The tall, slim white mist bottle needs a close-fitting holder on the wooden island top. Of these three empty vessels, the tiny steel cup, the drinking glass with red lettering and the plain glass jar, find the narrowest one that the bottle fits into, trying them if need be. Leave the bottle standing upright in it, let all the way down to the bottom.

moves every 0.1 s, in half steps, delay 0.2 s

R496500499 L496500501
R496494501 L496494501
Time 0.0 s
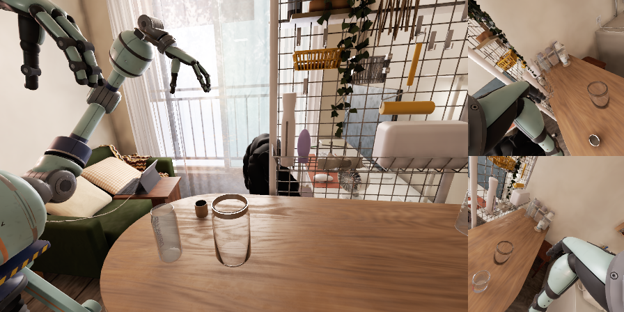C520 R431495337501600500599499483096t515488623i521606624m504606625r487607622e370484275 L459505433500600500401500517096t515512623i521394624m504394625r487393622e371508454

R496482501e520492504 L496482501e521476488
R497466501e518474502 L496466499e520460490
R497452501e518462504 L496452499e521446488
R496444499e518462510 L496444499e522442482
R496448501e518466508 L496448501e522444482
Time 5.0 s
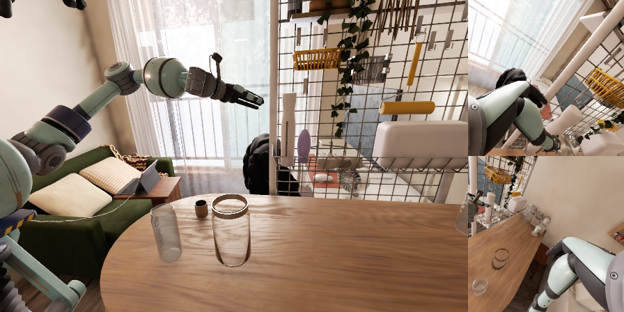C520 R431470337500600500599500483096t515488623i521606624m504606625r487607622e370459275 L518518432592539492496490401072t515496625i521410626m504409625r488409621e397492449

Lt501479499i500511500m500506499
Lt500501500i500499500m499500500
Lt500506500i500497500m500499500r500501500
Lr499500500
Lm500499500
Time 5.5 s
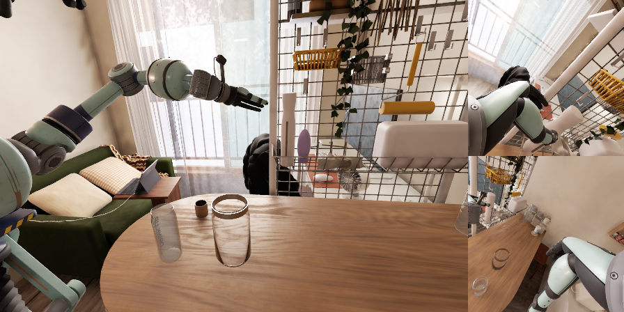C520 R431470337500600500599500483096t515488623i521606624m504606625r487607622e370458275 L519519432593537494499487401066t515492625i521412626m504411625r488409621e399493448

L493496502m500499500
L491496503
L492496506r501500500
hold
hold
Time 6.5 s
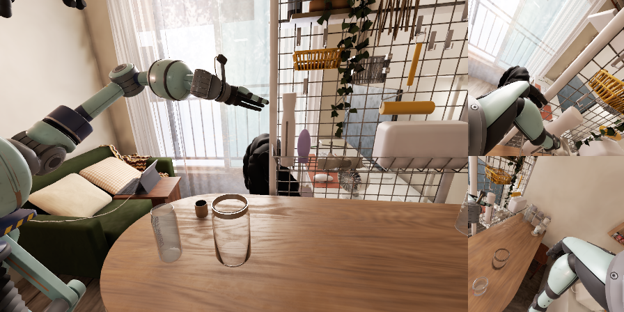C520 R430470337501600500599499483096t515488623i521606624m504606625r487607622e370459275 L523519434593538494499487401071t515496625i521410626m504410625r488409621e401495448

L570514512e576528446
L569510507m500502500r500502500
L565502502t500497500i500503500m500505500r500505500
L559498500t500493500i500507500m500509500r500509500
L545496497t500490500i500510500m500505500r500505500
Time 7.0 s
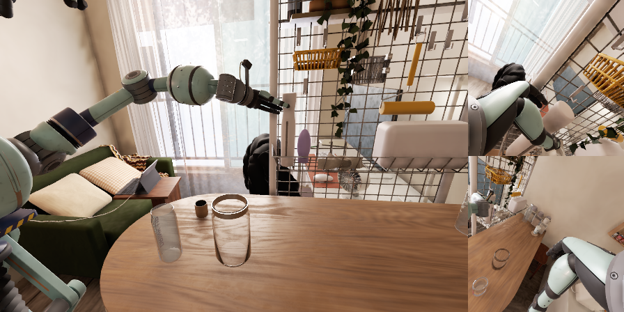C520 R431470337500600500599500483096t515488623i521606624m504606625r487607622e370459275 L540523436592538494499487401070t515496625i521411626m504411625r488411621e414500439

L532496500i500503500m500505500r500505500
L513498500t500498500i500503500m500504500r500504500
L500498500t500502500m500501500
Lt500498500i500504500m500501500
Lt500500499i500501500m500501500
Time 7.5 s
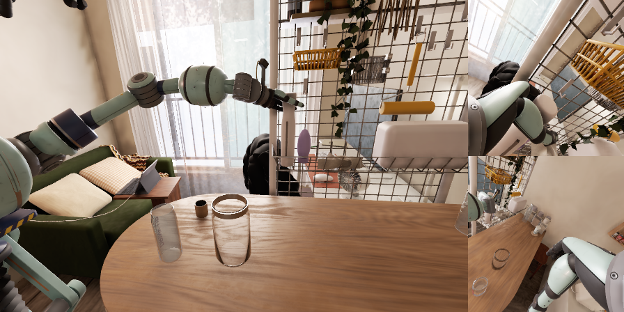C520 R431470337500600500599500483096t515488623i521606624m504606625r487607622e370459275 L549522436593537494499488401054t515488625i521419626m504420625r488420621e420501431

Lt500496500i500504500m500505500r500504500
Lt500496500i500506500m500505500r500505500
Lt500495500m500505500
Lt500495500i500506500m500505500r499505500
Lt500496500i500507500m500505500r499505500
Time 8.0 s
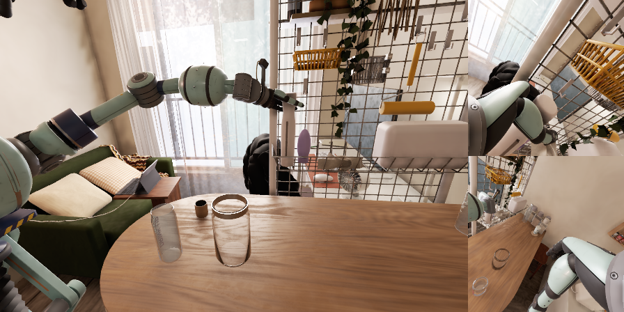C520 R431470337500600500599500483096t515488623i521606624m504606625r487607622e370459275 L549522436593537494499488401044t515484625i521425626m504424625r488425622e421502431

Lt500496500i500507500m500505500r500505500
Lt500496500i500507500m500505500r500505500
Lt500495500i500507500m500505500r500505500
Lt499495500i500507500m500505500r500505500
Lt499495500i500507500m500505500r500505500
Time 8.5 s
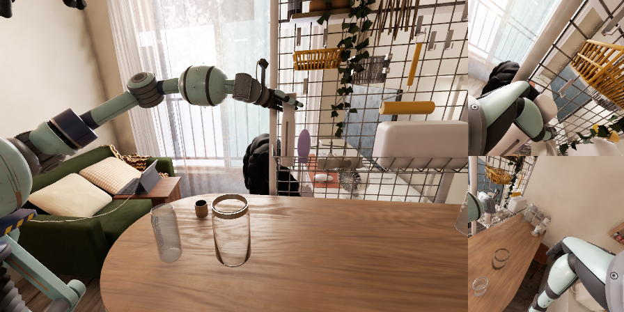C520 R431470337500600500599500483096t515488623i521606624m504606625r487607622e370459275 L548522436593537494499488401029t516478625i521435626m504432625r487432622e421501431

Lt500495500i500507500m500505500r500505500
Lt500494500i500507499m500505500r501500500
Lt500500499i500508499m500505500r500499500
Li500502499m500505500
Lt500500499m500505500
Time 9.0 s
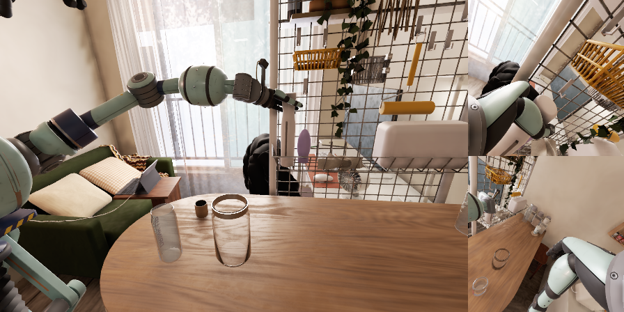C520 R431470337500600500599500483096t515488623i521606624m504606625r487607622e370459275 L548522436593537494499488401017t515473625i521443626m504439625r488435622e421502431

Lm500505500
Lt500500501m500505500
Lm500505500
Lt501496499i500502499m500500499r500501499
Lt501489497i500505498m500500498r500502499
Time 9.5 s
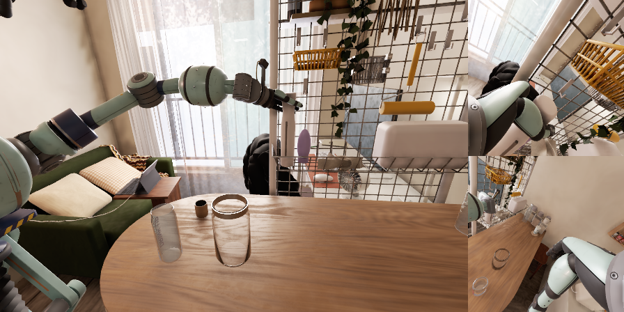C520 R431470337500600500599500483096t515488623i521606624m504606625r487607622e370459275 L548522436593537494499488401015t515475625i521444625m504447626r487434622e421502431

Lt502484496i500508497m500501498
Lt501488497
Li499507498r500502499
Li499508498m500501500r500503499
Lt500493499
Li499508497
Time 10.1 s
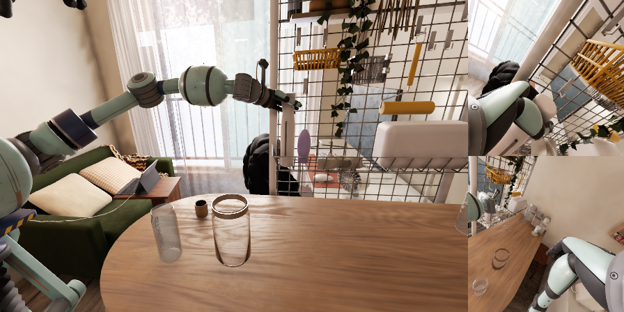C520 R431470337500600500599500483096t515488623i521606624m504606625r487607622e370459275 L549522436593537494499488401006t515468623i521446625m504449624r487436621e421502431

L493494502
L491478501
L492458499
L491438495
L488424490
L484420476499502502500t503491498i500506498
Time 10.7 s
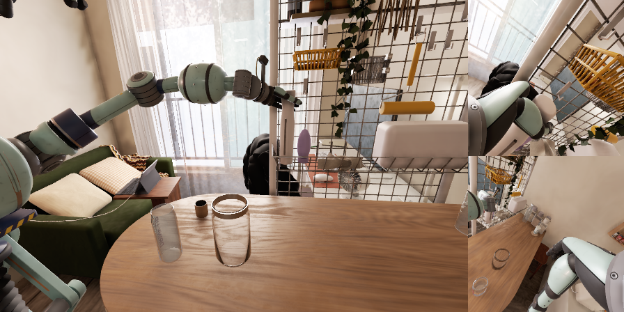C520 R431470337500600500599500483096t515488623i521606624m504606625r487607622e370459275 L549516436593537494499487401006t514469623i520447624m504449624r487436621e420499430

L480430464499506502500
L473456452500518500500
L467480445500528500500
L463494444500532500500
L465496445500532500500
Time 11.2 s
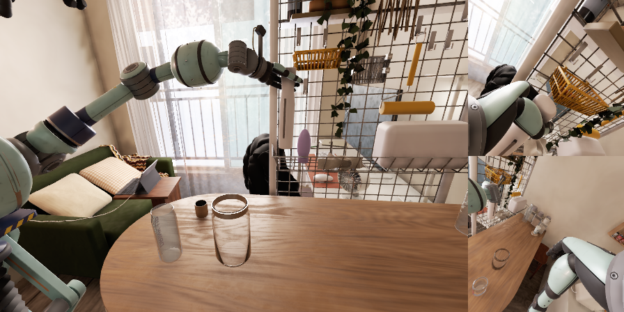C520 R431470336500600500599500483096t515488623i521606624m504606625r487607622e370459275 L545502427592538486490487401006t515468623i521447624m504449624r487437621e416493431

L467498445500532500500
L469498446500530500500
L473498458500524500500
L479498472499516502500
L487498488499508502500
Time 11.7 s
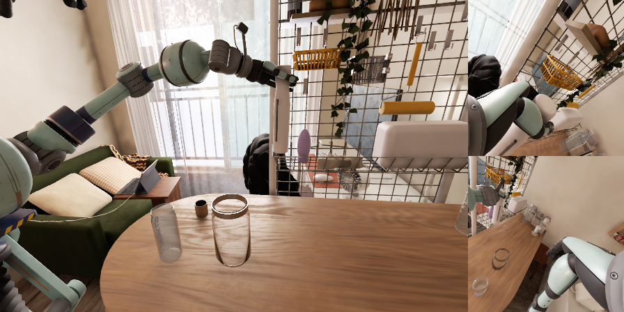C520 R431470337500600500599500483096t515488623i521606624m504606625r487607622e370459275 L538502411585537462464487408006t515468623i521447624m504449624r487437621e409494439

L493498496500504500500
L494498500
hold
L492498499
L478500495500506500500
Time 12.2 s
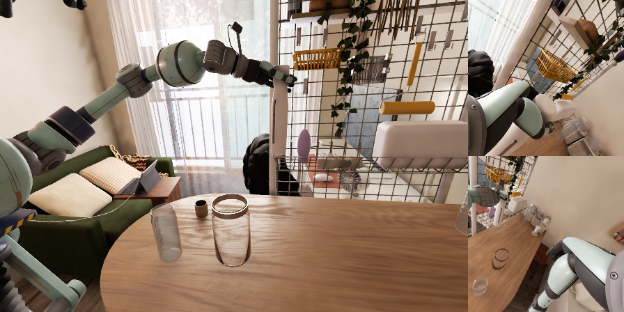C520 R431470337500600500599500483096t515488623i521606624m504606625r487607622e370459275 L536502409582537457459487410006t515468623i521447624m504449624r487437621e409494440

L462502488500516500500
L441504481500524500500t501491498
L424506476500532500500
L415506471500538500500
L412508468499540502500
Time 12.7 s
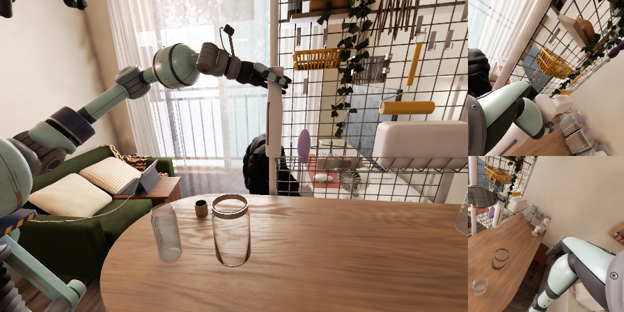C520 R431470337500600500599500483096t515488623i521606624m504606625r487607622e370459275 L528503405576537447448487416006t515468623i521447624m504449624r487437621e401497449

L412508466499540502500
L412508466500540500500
L412508466500540500500
L410508465502540501500
L411508463502540501500
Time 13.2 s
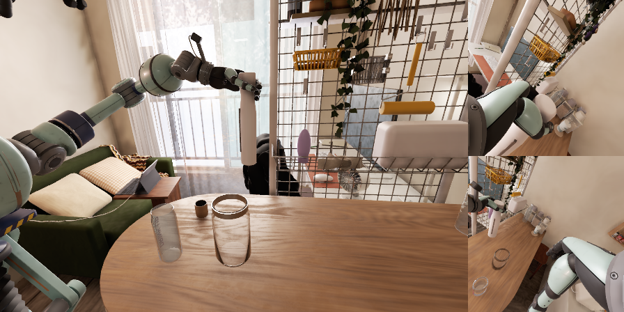C520 R431470337500600500599500483096t515488623i521606624m504606625r487607622e370459275 L506505395554536424422488439006t514468623i521447624m504449624r487437621e390508462

L413508464500540500500
L413508464499542502500
L413508464499542502500
L413508462500540500500
L411508462500540500500
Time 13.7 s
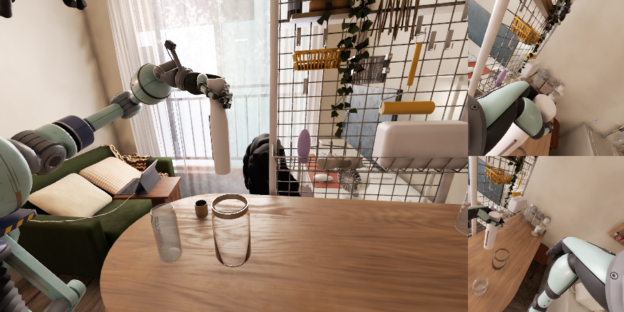C520 R431470337500600500599500483096t515488623i521606624m504606625r487607622e370459275 L483508385525536410406488469006t514468623i521447624m504449623r487437621e382519469

L411508462500542500500
L413508462500542500500
L413508462500540500500
L413510462501540503500
L415510463501538503500
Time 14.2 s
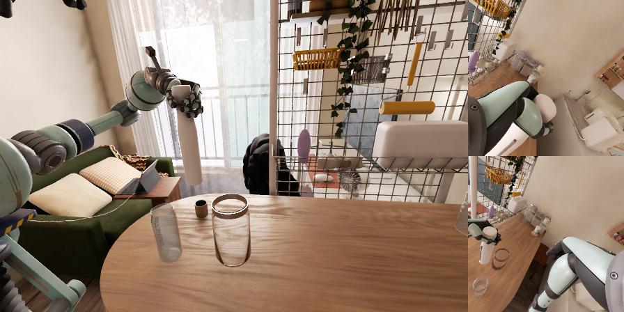C520 R431470337500600500599500483096t515488623i521606624m504606625r487607622e370459275 L460510375492536407401489504006t514468623i521447624m504449624r487437621e379526471

L425510466500534500500
L447518477500524500500
L470524488500514500500
L489518496
hold
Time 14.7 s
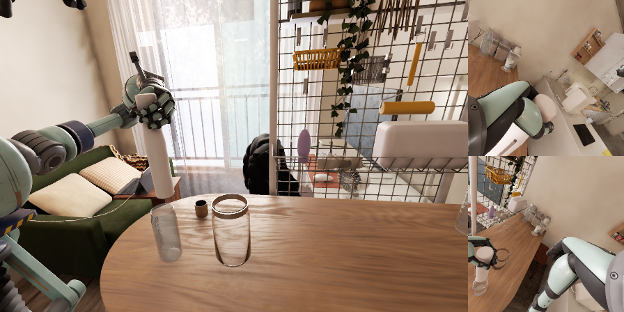C520 R431470337500600500599500483096t515488623i521606624m504606625r487607622e370459275 L442515368467536412405489530006t514468623i521447624m504449624r487437621e378528472

hold
L494498500
L492500499
L488512498
L486524498498500499500
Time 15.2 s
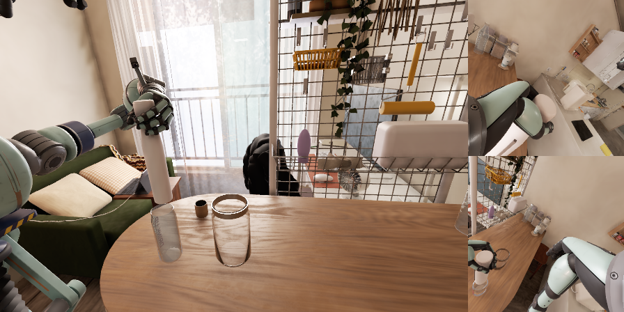C520 R431470337500600500599500483096t515488623i521606624m504606625r487607622e370459275 L442517367466536413406489532005t514468623i521447624m504449624r487437621e378529472

L488532498
L492534499
L494538500
L494546500
L496560501
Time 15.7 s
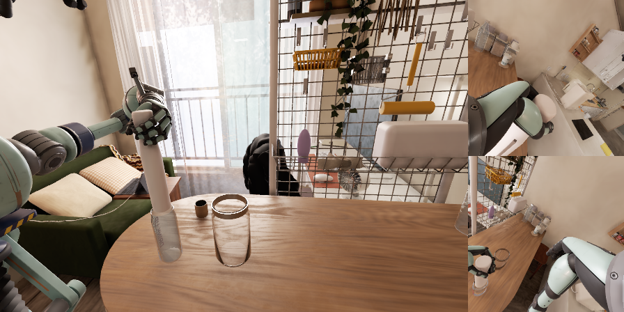C520 R431470337500600500599500483096t515488623i521606624m504606625r487607622e370459275 L440524367466535413406489532005t514468623i521447624m504449624r487437621e376534473

L496576501
L496584501
L495586503
L493584502
L493582502
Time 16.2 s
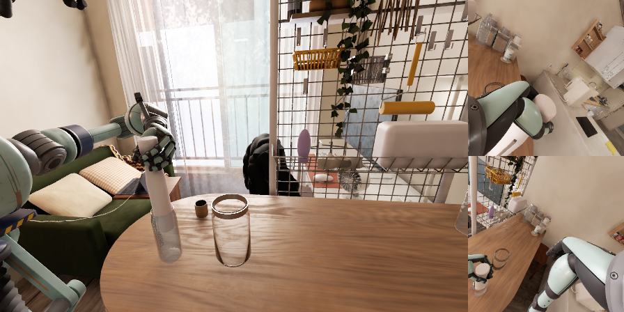C520 R431470337500600500599500483096t515488623i521606624m504606625r487607622e370459275 L440543366466535412406489532005t514468623i521447624m504449624r487437621e372541474

L493566502
L493546502500502500500
L493530502
L493522502
L491510501
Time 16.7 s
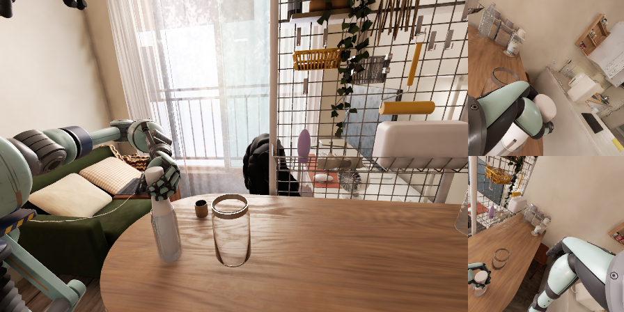C520 R431470337500600500599500483096t515488623i521606624m504606625r487607622e370459275 L440561366466534413406489533005t514468623i521447624m504449624r487437621e371544474

L491502501502500501500
hold
hold
L491502501t501494499i500505499
Lt500498500i500502500r500501500
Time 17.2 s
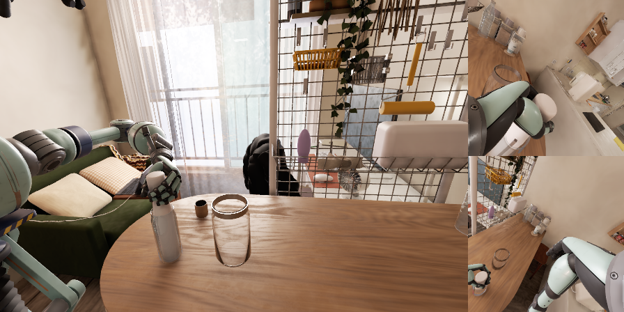C520 R430470337501600500599499483096t515488623i521606624m504606625r487607622e370459275 L440563367466535413406490532005t516468623i521447624m504449624r487437621e371543474

Lt500501500i500500499r500499500
L489500501i499500499m500499500
Lm500498500r500498500
Lt499501500i500499500
Lt499503500i500497500m500496500r500497500
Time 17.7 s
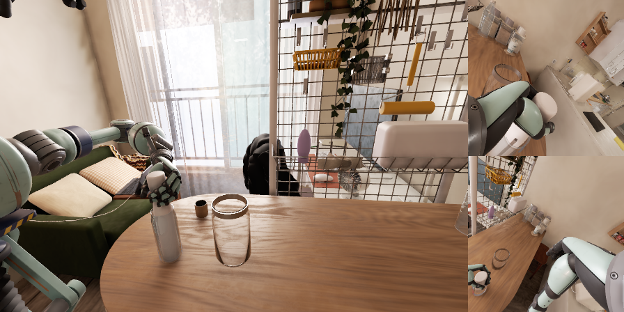C520 R431470337500600500599500483096t515488623i521606624m504606625r487607622e370459275 L440563366466535413406489532008t516469623i521445624m504448623r487435621e371544474

Lt499508501i500489501m500490501r500493500
Lt500511501i500484501m500486501r500490501
Lt500512501i500484501m500485501r500488501
Lm500487501r500492501
Lt500503500r500497500
Lr500501500
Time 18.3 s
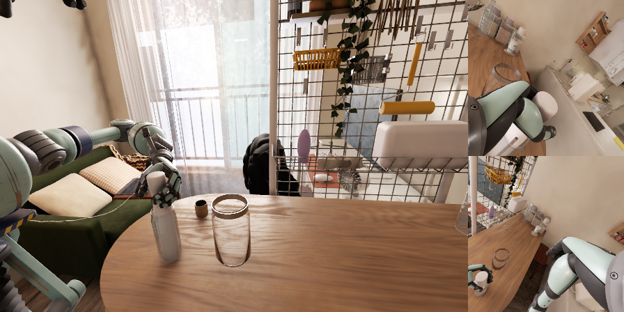C520 R431470337500600500599500483096t515488623i521606624m504606625r487607622e370459275 L440563367466535413406489532039t515483624i521427625m504430625r487422622e371544474

Lt500498500r500502500
L491492501t500499500i500498500m500498500r500501500
L493476502t500503500i500495500m500494500r500497500
L495456503t500507500i500491500m500491500r500493500
L496436507t500511500i500490500m500489500r500490500
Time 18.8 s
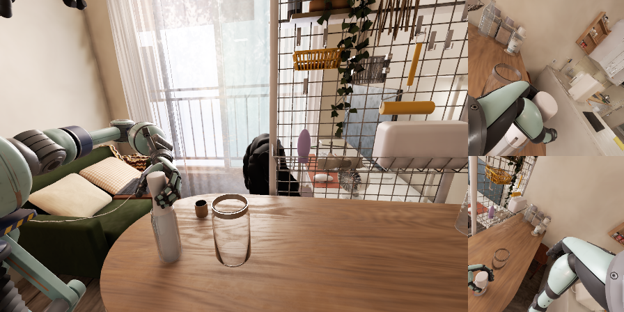C520 R431470337500600500599500483096t515488623i521606624m504606625r487607622e370459275 L440563367466535413406489532042t515482624i521425625m504425625r487423622e371544474

L498420514t500512500i500489500m500489500r500489500
L502410526t500512500i500489500m500489500r500488500
L509406538t500512500i500489500m500489500r500488500
L515418553t500508500i500492500r500493500
L515436557t500504500
